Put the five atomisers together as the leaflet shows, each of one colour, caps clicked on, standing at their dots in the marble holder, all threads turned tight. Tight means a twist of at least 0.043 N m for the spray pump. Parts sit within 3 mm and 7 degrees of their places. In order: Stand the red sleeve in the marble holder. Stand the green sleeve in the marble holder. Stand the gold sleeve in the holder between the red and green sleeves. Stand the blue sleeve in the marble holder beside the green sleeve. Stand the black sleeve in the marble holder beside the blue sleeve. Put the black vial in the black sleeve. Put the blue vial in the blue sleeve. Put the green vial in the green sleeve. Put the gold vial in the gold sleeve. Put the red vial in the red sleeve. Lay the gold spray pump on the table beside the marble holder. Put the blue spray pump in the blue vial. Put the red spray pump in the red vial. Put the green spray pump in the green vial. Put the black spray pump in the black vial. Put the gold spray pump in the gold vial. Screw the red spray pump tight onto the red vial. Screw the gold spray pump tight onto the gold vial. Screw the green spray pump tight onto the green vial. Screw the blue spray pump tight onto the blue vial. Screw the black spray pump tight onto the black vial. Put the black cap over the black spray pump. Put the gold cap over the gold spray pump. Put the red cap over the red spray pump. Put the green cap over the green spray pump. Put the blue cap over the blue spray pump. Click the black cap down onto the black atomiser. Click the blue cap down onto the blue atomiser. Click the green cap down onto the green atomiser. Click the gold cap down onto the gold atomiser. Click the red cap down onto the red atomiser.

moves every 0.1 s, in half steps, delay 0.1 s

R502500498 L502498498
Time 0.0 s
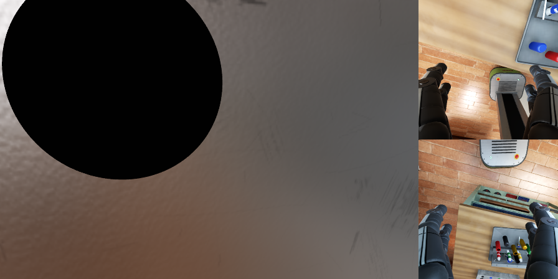C514 R499535391500600500405500469126t518426647i518574647m482574647r482426647e531500327 L382552411500600500595500531126t518574647i518426647m482426647r482574647e415505343

B501499497
B502498491
B504495482
B506492472
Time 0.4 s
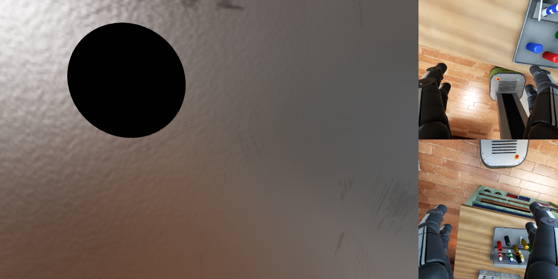C514 R502535391500600500404500471126t518426647i518574647m482574647r482426647e533500327 L386552415500600500596500529126t518574647i518426647m482426647r482574647e417505346

B508489463
R506500502 B510487455
L504498500 B512485447
B513484440
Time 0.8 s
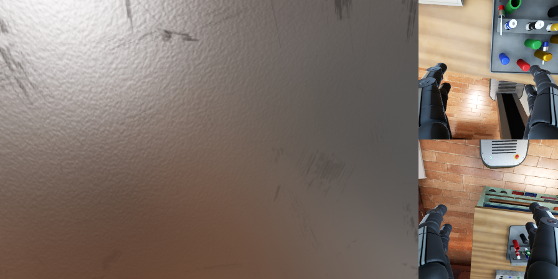C514 R519535395500600500401500484126t518426647i518574647m482574647r482426647e541500326 L407552434500600500599500516126t518574647i518426647m482426647r482574647e429505361

B513482435
B514480430
B516479426
B517478422
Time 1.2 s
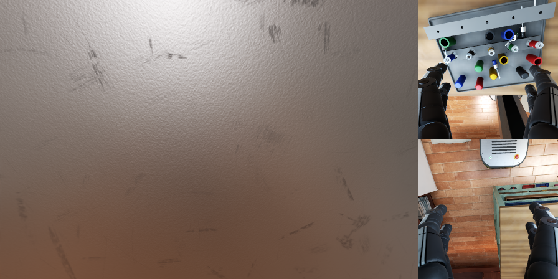C514 R542535395500600500400500503126t518426647i518574647m482574647r482426647e550500324 L439552454500600500600500498126t518574647i518426647m482426647r482574647e444505376

B517477420
B516477420
B516477420
B517477420
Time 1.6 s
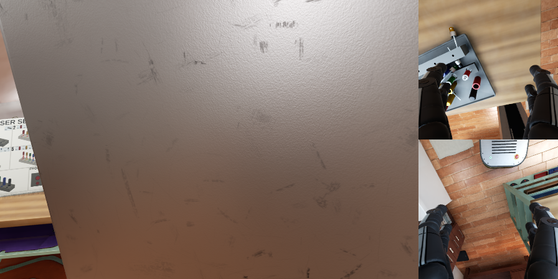C514 R573535390500600500404500527126t518426647i518574647m482574647r482426647e563500319 L487552471500600499596500474126t518574647i518426647m482426647r482574647e473505394

B516478422
B515479427
B514481431
B514482436
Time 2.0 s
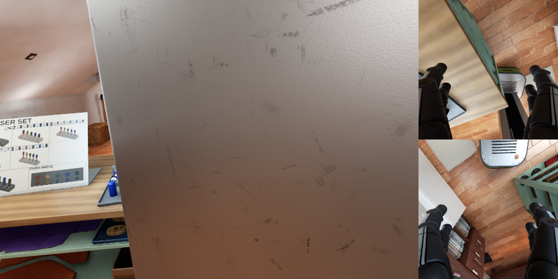C514 R600535377500600500412500548126t518426647i518574647m482574647r482426647e574500310 L535552476500600500588500452126t518574647i518426647m482426647r482574647e504505404

B513484443
B511486450
B509488458
B507491466
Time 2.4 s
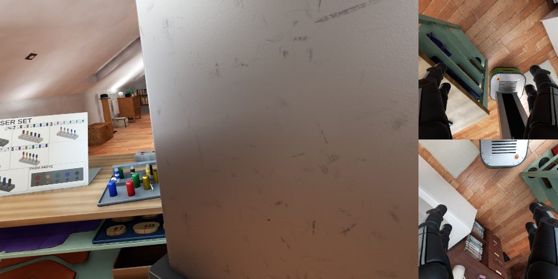C514 R617535364500600500422500562126t518426647i518574647m482574647r482426647e581500302 L570552473500600500578500438126t518574647i518426647m482426647r482574647e529505408

B505493475
B504496483
hold
B505498499
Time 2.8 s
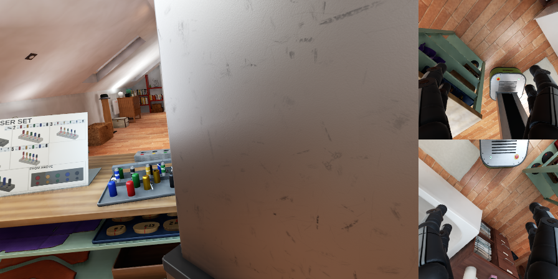C514 R624535358500600500426500567126t518426647i518574647m482574647r482426647e583500298 L584552469500600500574500433126t518574647i518426647m482426647r482574647e540505408

B514495501
B525491500
B534488500
B542485500
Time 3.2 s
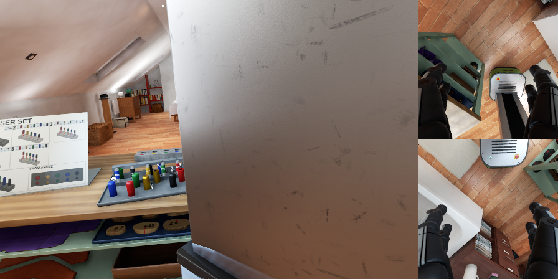C514 R631534363501600500426500567126t518426647i518574647m482574647r482426647e592500303 L591551474501600500574500433126t518574647i518426647m482426647r482574647e549505413

B547483500
B550482500
B550482500
B547483500
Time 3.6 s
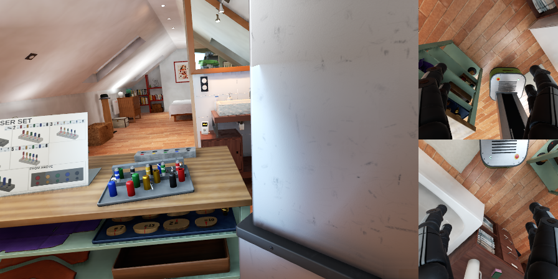C514 R650535373500600500426500567126t518426647i518574647m482574647r482426647e607500311 L611552484500600500574500433126t518574647i518426647m482426647r482574647e564505420

B542485500
B535488500
B526491500
B516494500
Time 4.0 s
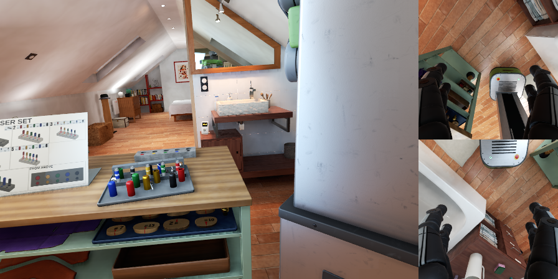C514 R668535382499600500426500567126t518426647i518574647m482574647r482426647e627500321 L628552493500600500574500433126t518574647i518426647m482426647r482574647e584505431

B507498501
B505500507
B509500517
B517499530
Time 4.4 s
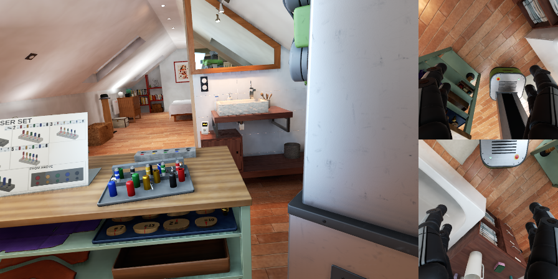C514 R668535385500600500424500565126t518426647i518574647m482574647r482426647e630500325 L626551495500600500576500435126t518574647i518426647m482426647r482574647e584505433

B524498541
B531498550
B536498559
B539499566
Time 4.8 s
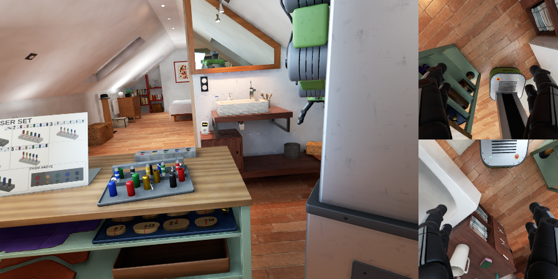C514 R671535408500600500416500554126t518426647i518574647m482574647r482426647e641500342 L612552511500600500585500447126t518574647i518426647m482426647r482574647e580505442

B541499572
B544500575
B545500577
B545500577
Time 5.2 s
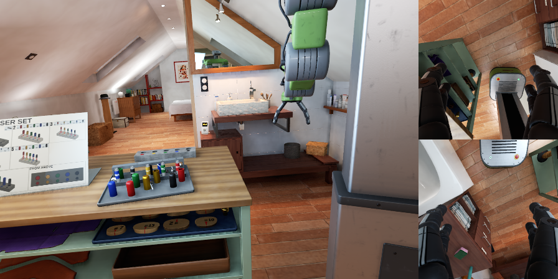C514 R667535436500600500407500536126t518426647i518574647m482574647r482426647e650500362 L589552526500600500593500464126t518574647i518426647m482426647r482574647e573505451

B543499575
B542499572
B538499566
B534499558
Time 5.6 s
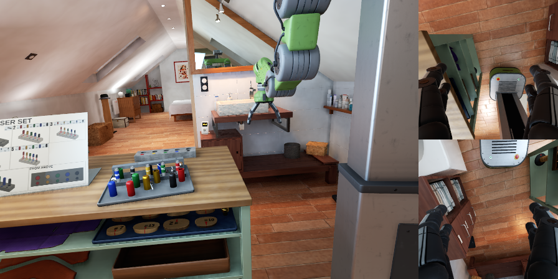C514 R656535468500600500401500514126t518426647i518574647m482574647r482426647e656500392 L560552538500600500599500486126t518574647i518426647m482426647r482574647e561505461

B529499549
B523499539
B516499528
B510499517
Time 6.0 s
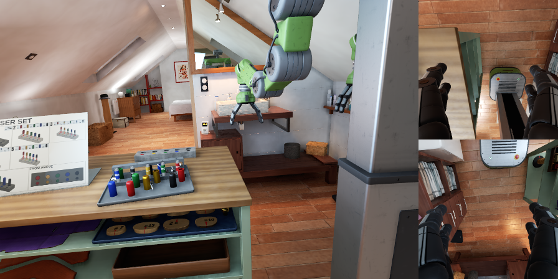C514 R644535487500600499400500499126t518426647i518574647m482574647r482426647e656500415 L540552542500600500600500501126t518574647i518426647m482426647r482574647e550505467

hold
hold
B500500500
R500504498 L500504498
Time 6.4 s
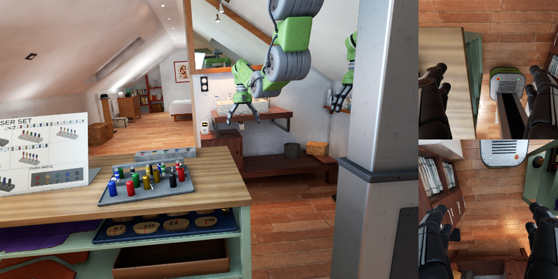C514 R644535488500600500400500498126t518426647i518574647m482574647r482426647e656500417 L539552542500600500600500502126t518574647i518426647m482426647r482574647e550505467

R500520502e500518504 L500520502e500518504
R500536502e500534502 L500536502e500534502
R500548500e500548500 L500548500e500544500
R500548498e500550500 L500546498e500544500
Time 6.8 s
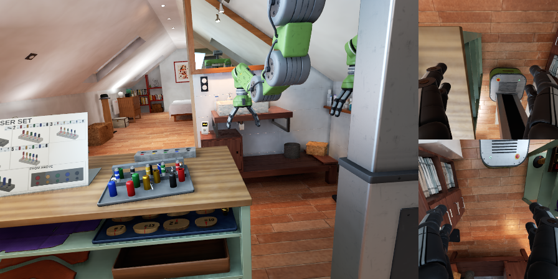C514 R644542489500600500400500498126t518426647i518574647m482574647r482426647e656507417 L538559542500600500600500502126t518574647i518426647m482426647r482574647e549511467

R500546496e500548502 L500544494e500544500
R502540496e500542502 L500540496e500544500
R502542496e500542502 L500542496e500544502
R500540498e500542502 L500540498e500542502
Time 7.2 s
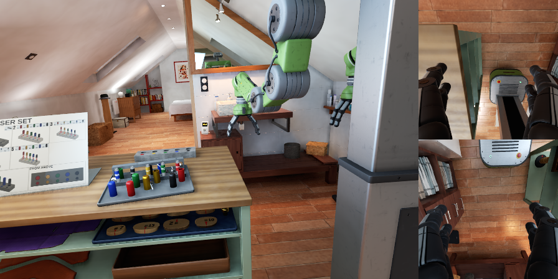C514 R644551488500600500400500498126t518426647i518574647m482574647r482426647e656515417 L538568542500600500600500502126t518574647i518426647m482426647r482574647e549519467

R500532500e500534504 L502530500e500538504
R500516498e500518502 L502514500e500524504
hold
hold
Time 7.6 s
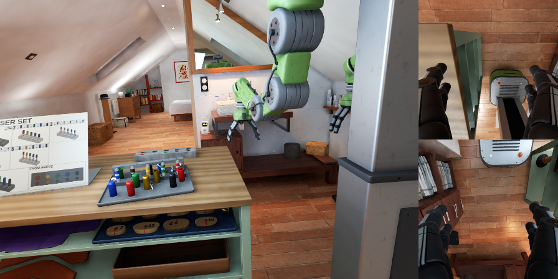C514 R644557488500600500400500498126t518426647i518574647m482574647r482426647e656522417 L538573542500600500600500502126t518574647i518426647m482426647r482574647e549527467

hold
hold
L482496486504500500500t500499500i500501500m500501500r500499500
L463490473508500500500t500493500i500507500m500507500r500493500
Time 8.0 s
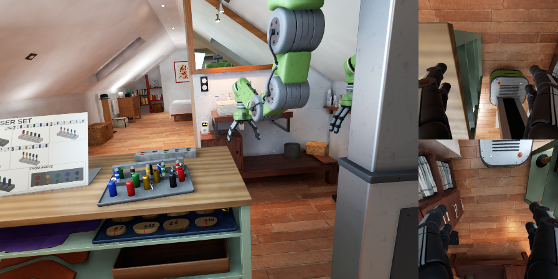C514 R644557488500600500400500498126t518426647i518574647m482574647r482426647e656522417 L537573541500600501600500502126t518574647i518426647m482426647r482574647e549527466

L449486461510500500500t500488500i500512500m500512500r500488500
L439484454512502500500t500489500i500511500m500511500r500488500
L427482446514502500500t500491500i500511500m500511500r500489500
L418480440518500500500t500494500i500511500m500511500r500489500
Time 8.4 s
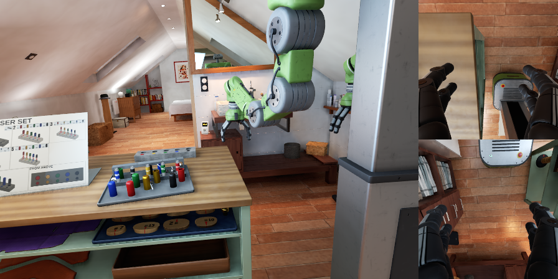C514 R644557488500600500400500498126t518426647i518574647m482574647r482426647e656522417 L526570534501600509600499501108t518562647i518438647m482438647r482561647e546530459

L408480434520500499500t500495500i500511500m500511500r500489500
L402478431522502499500t500495500i500511500m500511500r500489500
L400476429524502501500t500493500i500511500m500511500r500489500e479522445
L402476427524500501500t500492500i500511500m500511500r500489500e481522448
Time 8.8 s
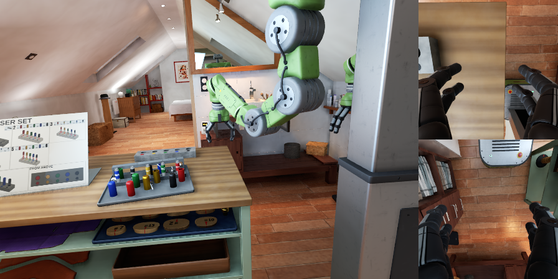C514 R644557488500600500400500498126t518426647i518574647m482574647r482426647e656522417 L505565520502597525600498500088t518555647i518451647m482451647r482549647e542535445

Re500498500 L404476424524500501500t500492500i500511500m500511500r500488500e481518456
L406474422526502501500t500492500i500512500m500512500r500488500
L412476414526502499500t500491500i500512500m500512500r500488500
L422476408526500501500t500491500i500512500m500512500r500488500
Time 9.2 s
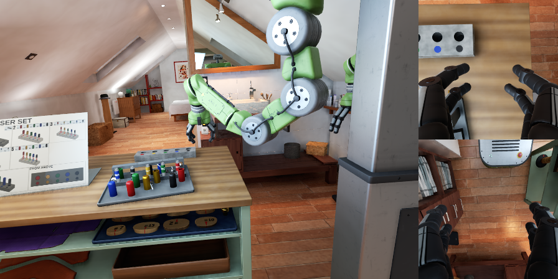C514 R643557488500600500400500498126t518426647i518574647m482574647r482426647e656521417 L482559502502589546600498498062t518543647i518466647m482466647r482534647e536539432

L433476400524500501500t500490500i500506500m500506500r500495500
L445476391524502501500t500488500i500506500m500506500r500495500
L463480391522500501500t500488500
Re500498500 L481484392520500499500t500491497i500517495m500517495r500483495e507504464
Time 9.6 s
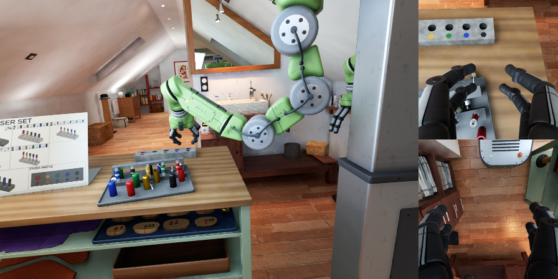C514 R643557488500600500400500498126t518426647i518574647m482574647r482426647e656521417 L470555482502580561600499497043t518532647i518473647m482473647r482527647e535539425

L493488398518500500500t500498500i500501500m500501500r500499500
L498494410514500500500t500498500
R502500500 L498506422512502500500r500507502
L498516436510502500500
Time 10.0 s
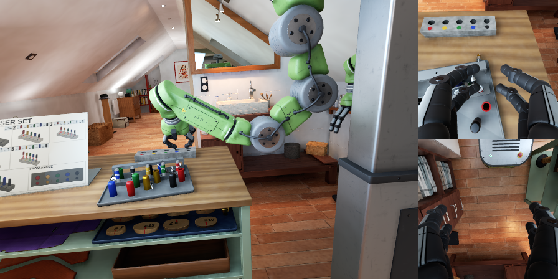C514 R644557488500600500400500498126t518426647i518574647m482574647r482426647e656521417 L468553459502570572600500497033t518526646i518476647m482476647r482524647e538538417

L501530458506500500500
L501536478504500500500
L502526492
hold
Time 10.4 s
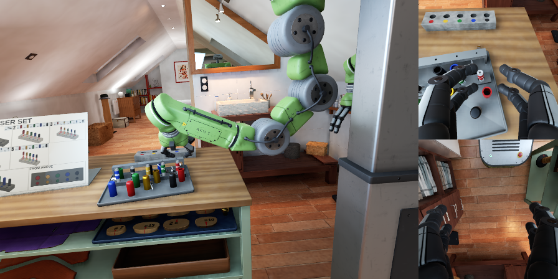C514 R644557488500600500400500498126t518426647i518574647m482574647r482426647e656521417 L468559453502567574600500497034t518525646i518475647m482475647r482525647e539540416

hold
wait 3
L502498498
hold
hold
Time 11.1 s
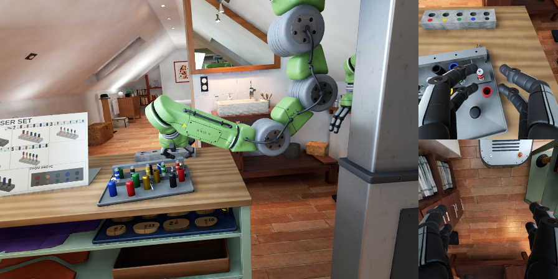C514 R643557488500600500400500498126t518426647i518574647m482574647r482426647e656521417 L468559453502567574600500497034t518525646i518475647m482475647r482525647e539540416

hold
L500526500
L498552502
L498552502
L500538500
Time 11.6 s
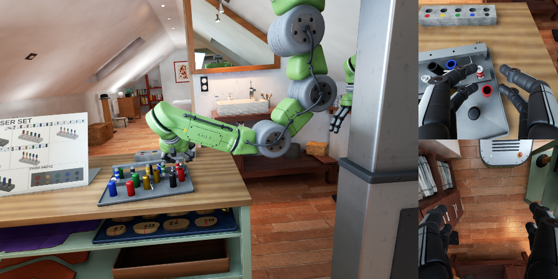C514 R644557488500600500400500498126t518426647i518574647m482574647r482426647e656521417 L467566454503567574600500497034t518525646i518475647m482475647r482525647e540543416

L502530498
L502524498
L502514500
hold
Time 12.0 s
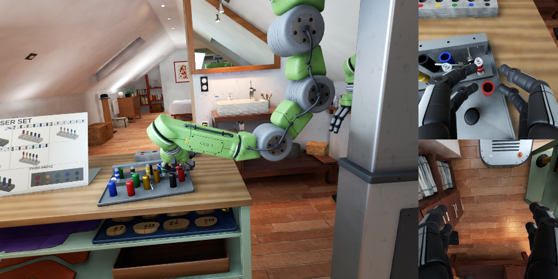C514 R643557488500600500400500498126t518426647i518574647m482574647r482426647e656521417 L467572454503567574600500497034t518525646i518475647m482475647r482525647e541544416

hold
L502498498
Lm500506500r500494500
hold
Lm500506500
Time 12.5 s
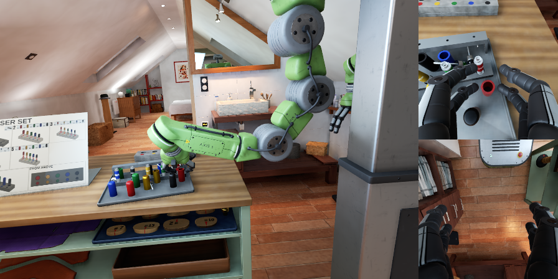C514 R643557488500600500400500498126t518426647i518574647m482574647r482426647e656521417 L467573454502567574600500497034t518525646i518475647m482477647r482523647e541545416

Lm500507500r500494500
Lm500507499r500494500
Lm500507499r500493500
Lm500508498r500492499
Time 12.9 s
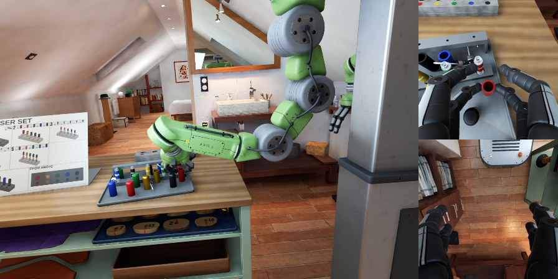C514 R644557488500600500400500498126t518426647i518574647m482574647r482426647e656521417 L467573454502567574600500497034t518525646i518475647m482482647r482519648e541545416

Lr500492498
hold
hold
L502482500
L502462500
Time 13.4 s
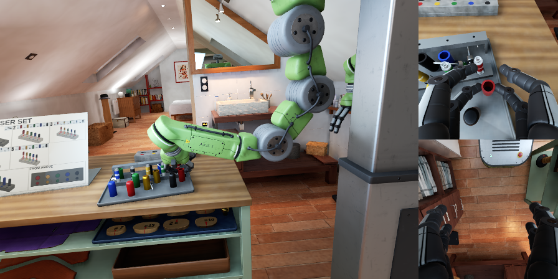C514 R644557488500600500400500498126t518426647i518574647m482574647r482426647e656521417 L467572454502567574600500497034t518525646i518475647m482483648r482518648e541544416

L498444502500496500500
Re500498500 L492434506500492500500e488490500
L476432519498490500500
L459436533498486498500
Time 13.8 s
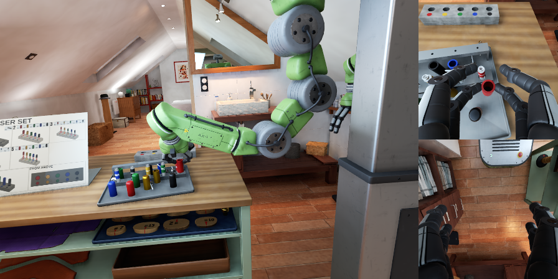C514 R644557488500600500400500498126t518426647i518574647m482574647r482426647e656521417 L466562454500567574600500500034t518525646i518475647m482483648r482518648e540542416

L437456552498482498500
L422478566498480500500
L416490580500478502500
L418496588500476502500
